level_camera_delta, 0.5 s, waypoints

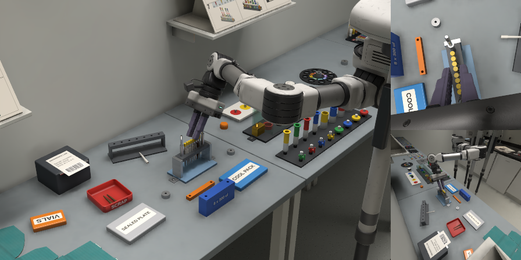R -10 914 1519, -37 85 -39, -73 -1 68, 14. Base. Camera 1038, 0 51 86, 100 0 0

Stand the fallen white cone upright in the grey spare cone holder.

R446451499562478489514 B500500500
